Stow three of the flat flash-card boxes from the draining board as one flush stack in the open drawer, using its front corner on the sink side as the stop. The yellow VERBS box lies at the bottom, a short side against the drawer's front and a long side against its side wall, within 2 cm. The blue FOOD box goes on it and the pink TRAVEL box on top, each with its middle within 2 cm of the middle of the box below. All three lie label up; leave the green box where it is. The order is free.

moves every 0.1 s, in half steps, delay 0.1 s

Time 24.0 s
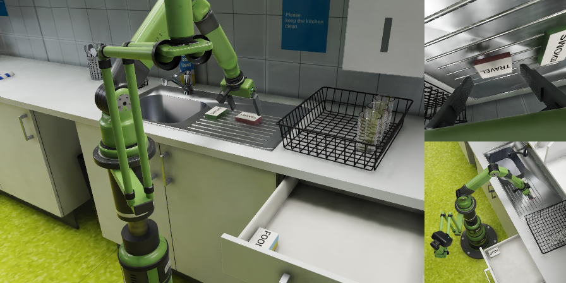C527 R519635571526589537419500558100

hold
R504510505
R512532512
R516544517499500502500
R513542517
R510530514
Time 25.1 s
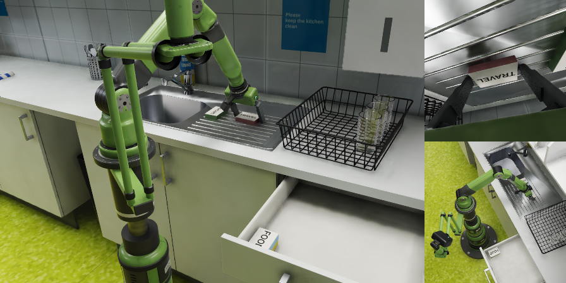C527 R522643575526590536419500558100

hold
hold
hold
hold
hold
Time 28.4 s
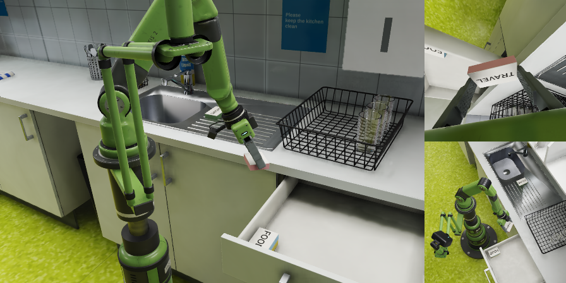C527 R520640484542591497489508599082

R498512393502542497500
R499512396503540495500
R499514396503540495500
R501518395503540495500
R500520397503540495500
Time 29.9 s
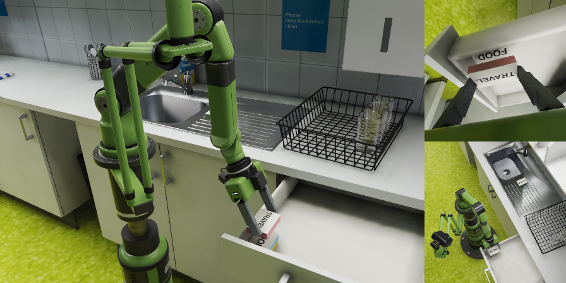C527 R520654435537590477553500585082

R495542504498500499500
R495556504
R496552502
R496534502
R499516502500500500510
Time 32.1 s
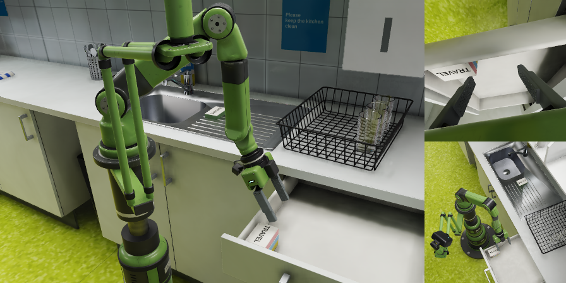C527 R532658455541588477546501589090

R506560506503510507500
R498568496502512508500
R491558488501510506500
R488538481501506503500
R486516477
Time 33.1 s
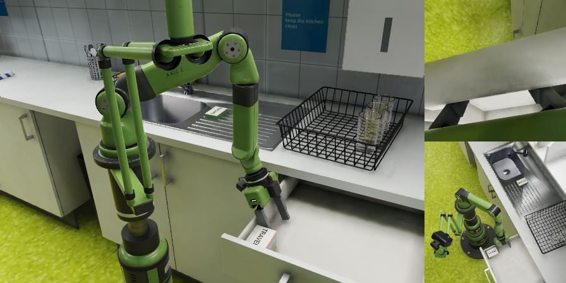C527 R531674452535590475553503585090

hold
hold
hold
R503484507
R507464511
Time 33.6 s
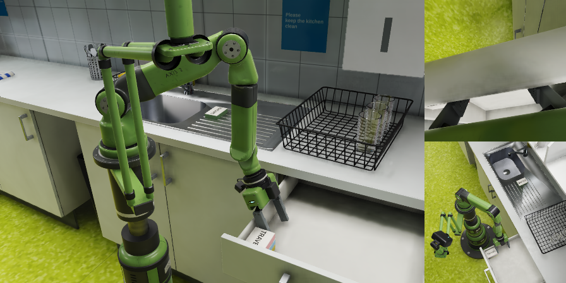C527 R530674451535590475553503585090

R509440512
R506426509
R504420505499500497500
R502426504499500494500
R502438504500500496500
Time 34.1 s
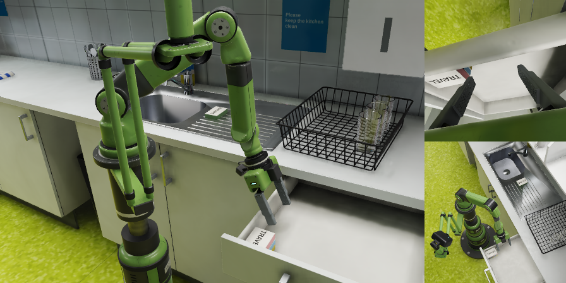C527 R531659453535590475553502585090

R502450504500500496500
R502468501
R502482501
hold
R500498500
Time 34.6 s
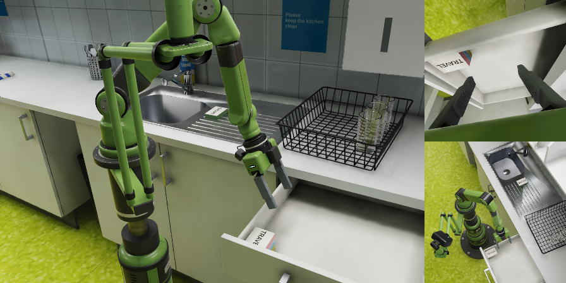C527 R532648454538589475553501585090

hold
hold
hold
hold
hold
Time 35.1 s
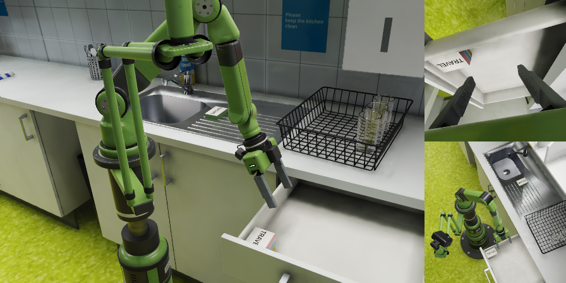C527 R532648454538589475553501585090

hold
hold
hold
hold
hold
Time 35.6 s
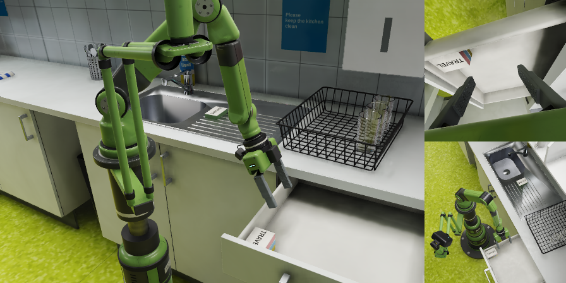C527 R532648454538589475553501585090

done
